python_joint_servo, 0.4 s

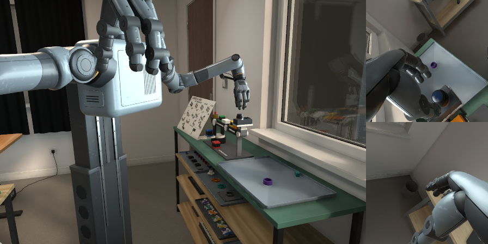R joints -1 82 41 103 -102 95 -165, 455 -441 521, 0 0 -100, 98 -18 0, 96, tips 17 -13 122, 29 106 123, 6 107 125, -18 107 121. L joints -31 61 52 96 105 -101 -70, 293 601 305, -1 1 -100, -58 82 1, 53, tips 17 -12 124, 27 -81 125, 6 -82 125, -13 -40 67. Torso joints 802. Base. Camera 696 -714 515, -48 85 -21, 87 49 -2
right.servo_j([-0.013, 1.425, 0.708, 1.793, -1.776, 1.657, -2.881])
right.gripper.move(0.096)
right.move_thumb(0.017, -0.013, 0.122)
right.move_index(0.029, 0.106, 0.123)
right.move_middle(0.006, 0.107, 0.125)
right.move_ring(-0.018, 0.107, 0.121)
left.servo_j([-0.539, 1.066, 0.902, 1.681, 1.825, -1.757, -1.220])
left.gripper.move(0.053)
left.move_thumb(0.017, -0.012, 0.124)
left.move_index(0.027, -0.081, 0.125)
left.move_middle(0.006, -0.082, 0.125)
left.move_ring(-0.013, -0.040, 0.067)
torso.move(0.802)
base.move(0.000, 0.000, 0.000)

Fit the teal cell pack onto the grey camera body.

right.servo_j([-0.013, 1.424, 0.710, 1.792, -1.776, 1.657, -2.882])
right.move_index(0.029, 0.106, 0.124)
left.servo_j([-0.538, 1.067, 0.907, 1.682, 1.829, -1.762, -1.215])
left.move_index(0.026, -0.081, 0.125)
left.move_middle(0.006, -0.082, 0.124)
left.move_ring(-0.013, -0.041, 0.066)
